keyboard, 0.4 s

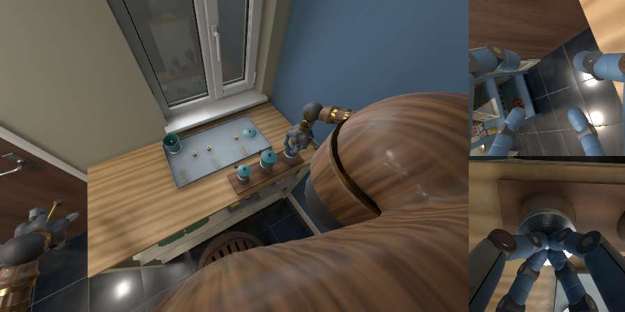R 342 745 537, 0 100 0, -96 0 27, 5, tips 0 -12 179, 12 2 179, 0 13 179, -12 1 178. L -760 703 115, -63 70 32, 67 29 68, 90, tips 0 55 179, 54 0 179, 0 -55 179, -54 0 179. Base. Head -29 57. Camera 858, 0 83 55, 100 0 0

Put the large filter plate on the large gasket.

R> a1 r3 z2 thumb 1 -7 3 index 10 0 5 middle -1 8 4 ring -8 0 4
